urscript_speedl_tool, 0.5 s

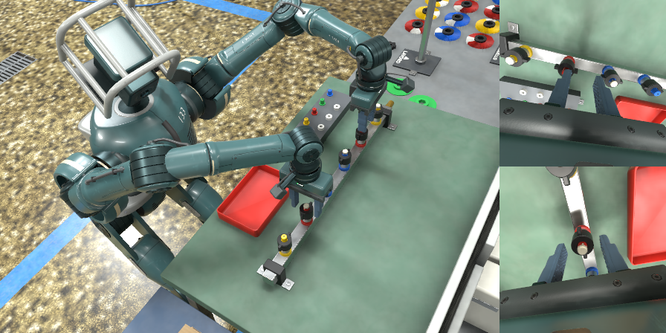R 38 878 649, 0 100 -1, -83 0 56, 50. L 207 819 859, 0 100 1, -56 1 -83, 34. Base. Camera 986, -8 74 67, 99 11 0

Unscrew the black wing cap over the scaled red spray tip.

speedl(in_tool([0.000, 0.000, 0.009, 0.00, 0.00, 0.00]), a=5) # right
rq_move(231) # right
speedl(in_tool([0.000, 0.000, 0.000, 0.00, 0.00, 0.00]), a=5) # left
rq_move(176) # left
set_base([0.000, 0.000, 0.000])
